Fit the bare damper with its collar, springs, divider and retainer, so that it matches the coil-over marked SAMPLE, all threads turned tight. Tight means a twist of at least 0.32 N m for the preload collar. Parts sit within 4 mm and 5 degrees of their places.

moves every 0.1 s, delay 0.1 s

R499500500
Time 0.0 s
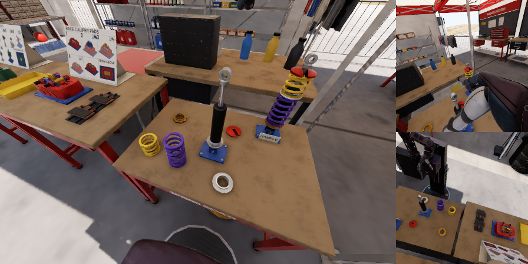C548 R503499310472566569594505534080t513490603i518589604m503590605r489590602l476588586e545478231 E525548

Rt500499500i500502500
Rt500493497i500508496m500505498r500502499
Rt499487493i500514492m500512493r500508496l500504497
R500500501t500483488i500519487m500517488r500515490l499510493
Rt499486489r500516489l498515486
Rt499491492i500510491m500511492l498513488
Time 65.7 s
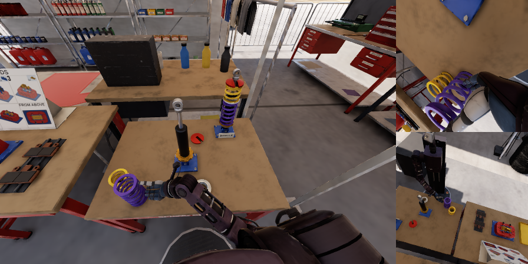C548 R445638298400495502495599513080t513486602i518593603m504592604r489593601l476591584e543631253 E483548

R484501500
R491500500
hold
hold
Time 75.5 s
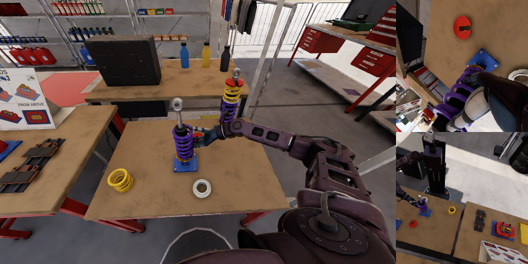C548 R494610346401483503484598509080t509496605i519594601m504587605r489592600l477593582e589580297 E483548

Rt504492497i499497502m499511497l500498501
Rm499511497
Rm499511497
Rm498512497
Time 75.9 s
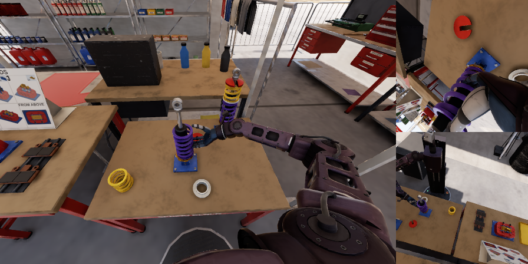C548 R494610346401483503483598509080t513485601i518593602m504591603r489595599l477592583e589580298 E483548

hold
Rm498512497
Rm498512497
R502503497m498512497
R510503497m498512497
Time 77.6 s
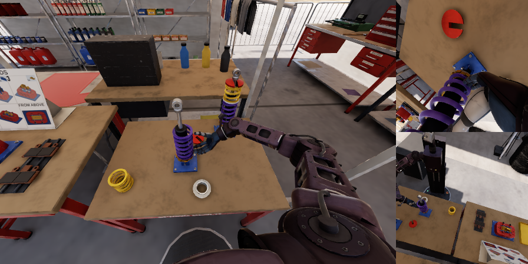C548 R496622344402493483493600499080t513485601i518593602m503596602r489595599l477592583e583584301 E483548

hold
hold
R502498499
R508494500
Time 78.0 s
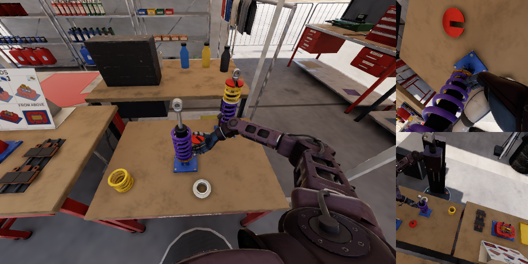C548 R496622344402493483493600499080t513485601i518593602m503593603r489595599l477592583e582584301 E483548

R516489502
R524485503
R525485504
R520487503
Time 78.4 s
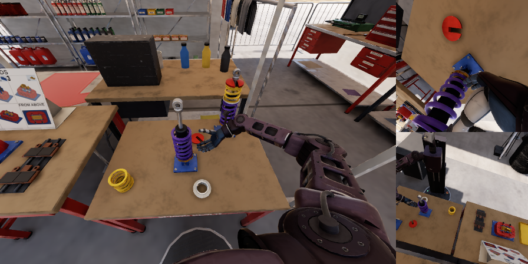C548 R503618346402493483493600499080t513485601i518593602m503593603r489595599l477592583e586581300 E483548

R512491502
hold
hold
R499500499
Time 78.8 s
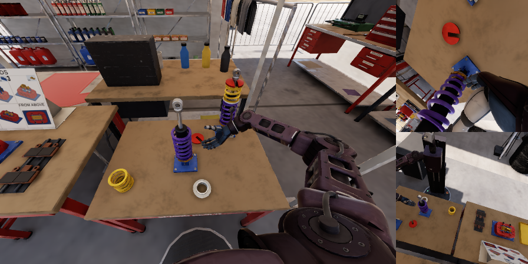C548 R508615347402493483493600499080t513485601i518593602m503593603r489595599l477592583e589579298 E483548

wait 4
R499500500
hold
R499500500
hold
hold
R500501497503500499500t500496498i500507496m500507496r500506496l500505496
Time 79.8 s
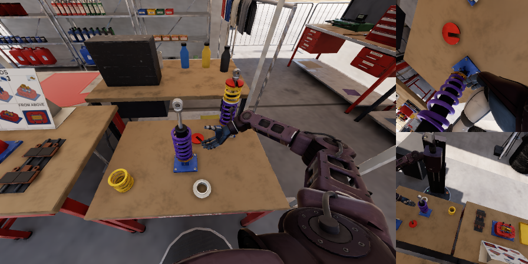C548 R508615347402493483493600499080t513485601i518593602m503593603r489595599l477592583e589579298 E483548

R500503495507501498500t499494497
R500506491511501497500
R500508488514502496500l500502499
R499508486516502496500t501499499
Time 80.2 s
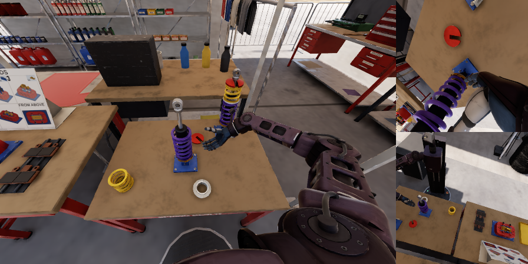C548 R508617345402496483495600508080t512480598i518599598m503600599r489600596l477596579e591578296 E483548

R499508486517501495500
R500509486518501495500
R500510485518501495500
R500509485518500495500
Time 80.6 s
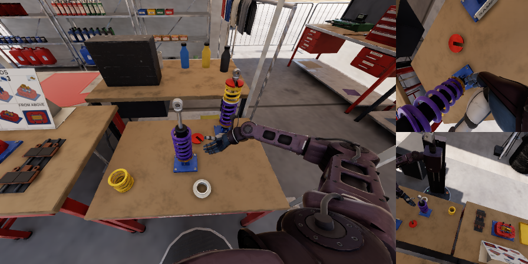C548 R508621340401507485502595532080t513479597i518600598m503600599r489601595l477597578e596576292 E483548

R499509486517499495500
R499510485517499494500
R499509485518499494500
R499509485518498495500
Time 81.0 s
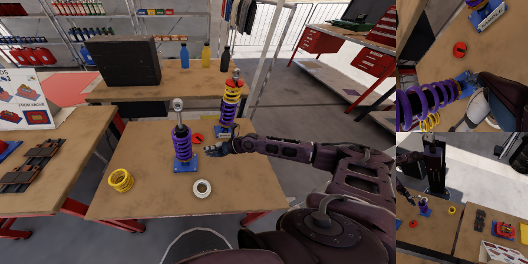C548 R508625334402518488508583555080t513479597i518600598m503600599r489601595l477597579e599574288 E483548

R498510485518497495500
R499510485518497494500
R499509485517497494500
R499509486517496494500
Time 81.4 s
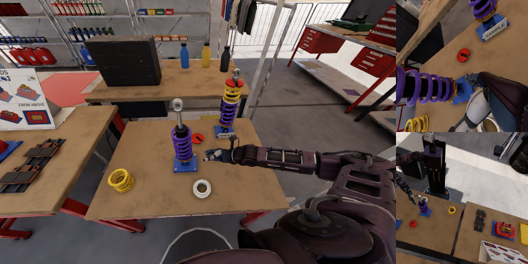C548 R508630328404528490511565575080t513479597i518600598m503600599r489601595l477597579e601578283 E483548

R499510486517496493500
R499510486517495493500e501513486
R499510486517495493500e501512486
R498509486517495494500e501512485
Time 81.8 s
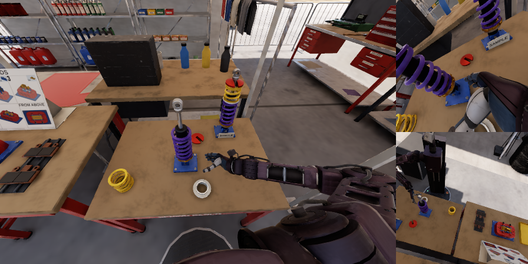C548 R509634322408539493511544589080t513479597i518600598m503600599r489601595l477597579e602584277 E483548

R499509486516494494500e501512484
R499510486516493493500e500512484
R499510486516493493500e500512484
R499510486516493493500e499511484
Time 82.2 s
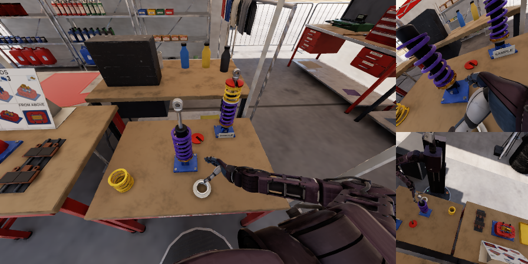C548 R509638316412548495506521598080t513479597i518600598m503600599r489601595l477597579e602589271 E483548

R498510485515493493500
R498511485515492492500
R499511486514491492500
R499510487513491493500
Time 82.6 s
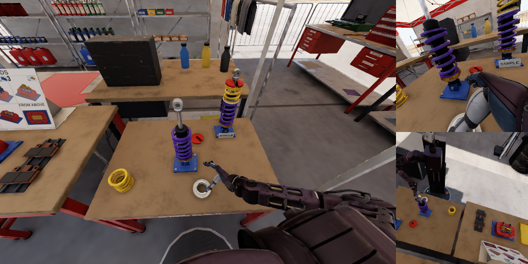C548 R509643310418558498496498600080t513479597i518600598m503600599r489601595l477597579e602593264 E483548

R499509487512492494500
R498507490510493495500
R499505493507495496500
hold
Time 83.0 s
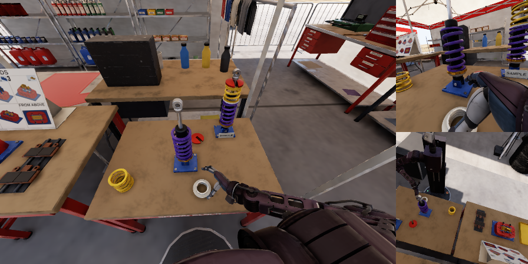C548 R509647306424565500484482597080t513479597i518600598m503600599r489601595l477597579e601596259 E483548

R499501499
hold
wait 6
R499499501
hold
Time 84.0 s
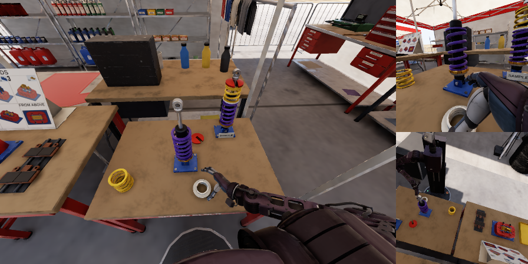C548 R509648305425566500481479596080t513479597i518600598m503600599r489601595l477597579e601596258 E483548

hold
hold
R495509501
R491518501
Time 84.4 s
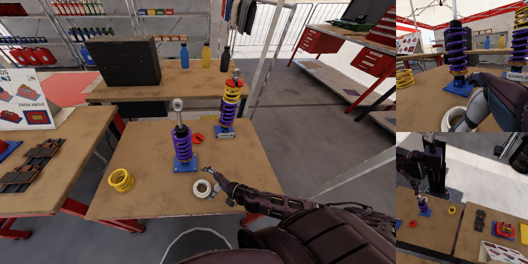C548 R509648305425566500481479596080t513479597i518600598m503600599r489601595l477597579e601596259 E483548

R488526501
R488530501
R490528500
R494522499
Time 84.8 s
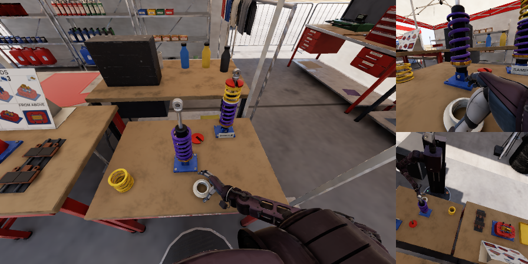C548 R504659305425566500481479596080t513479597i518600598m503600599r489601595l477597579e595605255 E483548

R497513499
hold
hold
R499500500
hold
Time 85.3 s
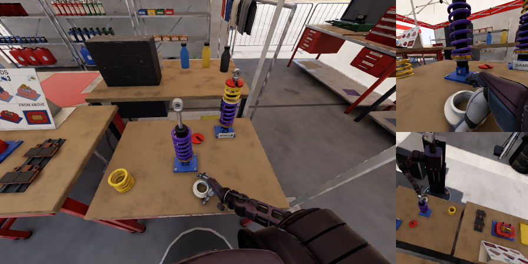C548 R503663305425566500481479596080t513479597i518600598m503600599r489601595l477597579e591610251 E483548

Rt503499501i503509494m500497503r500492504l496499501
Rt503508505m500497504r499488504
Rt499512506r498488504
Rt496516505i501503498m500501501r498488503
Rt495523505m500503500r499488502
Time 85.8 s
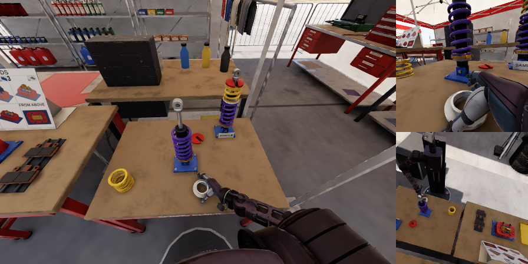C548 R503663305425566500481479596080t514487602i521609592m503598603r488589600l473596580e590610251 E483548

Ri500501500m500504500r500488502
Rt495519503i500501500m500504500r501488501
Ri500502499m500503500
Rt493516502
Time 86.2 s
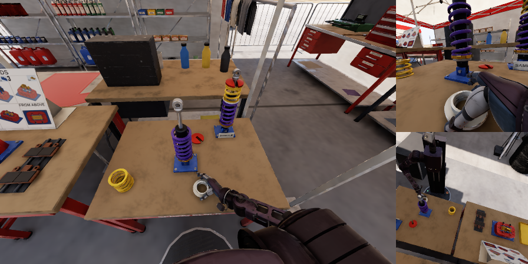C548 R503663305425566500481479596080t511496605i521611592m503603603r486587600l473596580e591610251 E483548

Rt492514501
Rt492512501
hold
hold
R499491501e507492512
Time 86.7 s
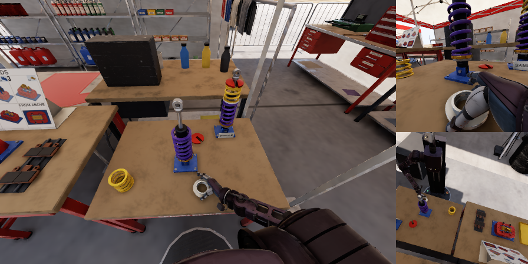C548 R503663305425566500481479596080t509496604i521612591m503604602r486588600l473596580e591610251 E483548

R499480502
R500465505
R501455508500499500500
R503449512500498500500
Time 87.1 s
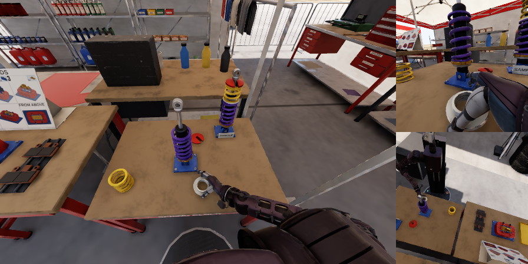C548 R503655306425566500482479596080t506495604i521612591m503604603r486588600l473596580e595604259 E483548

R504447515
R504445517500498500500
R504445518
R504445518501498500500
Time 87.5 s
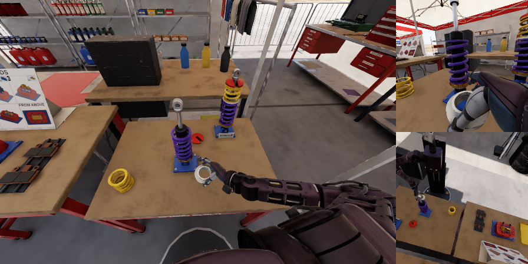C548 R505633312425567498480479596080t506495604i521612591m503604603r486588600l473596580e603587271 E483548

R504445518
R504445518500498501500
R504445518
R504445518500498500500
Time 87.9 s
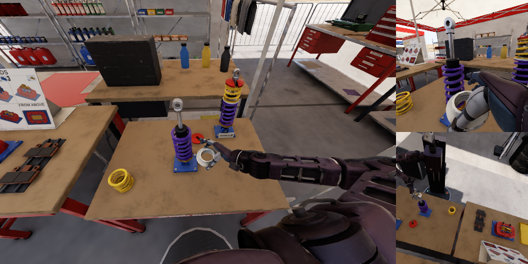C548 R508611319426567497477479595080t506495604i521612591m503604603r486588600l473596580e607570278 E483548

R504446518
R504444519500499501500
R504445519500499501500
R503446519
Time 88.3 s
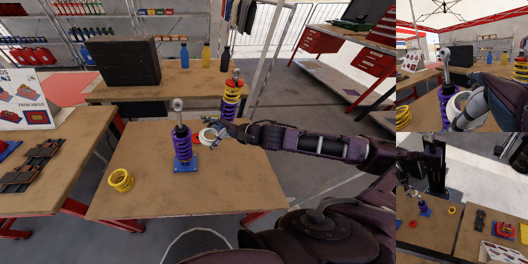C548 R510588327426567496475479595080t506495604i521612591m503604603r486588600l473596580e608558278 E483548

R502446519500498500500
R500447521
R497449525500498501500e486505526
R490458531500498501500
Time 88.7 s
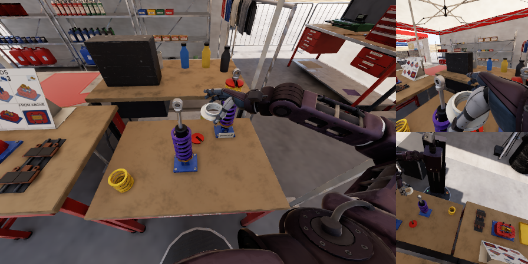C548 R511565336426567494474479594080t506495604i521612591m503604603r486588600l473596580e606558283 E483548

R480468533500498500500
R464483521500498500500
R451495504
R448500488501499501500
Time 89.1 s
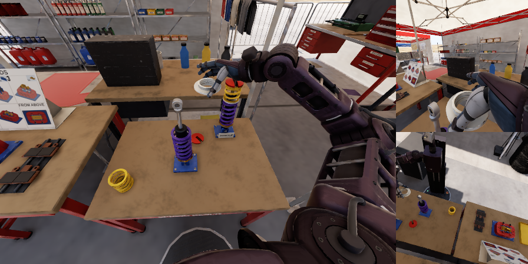C548 R503552347426566491470479593080t506495604i521612591m503604603r486588600l473596580e593561299 E483548

R452500479501499501500
R464500479500499500500
R475500483500499500500
R488499491
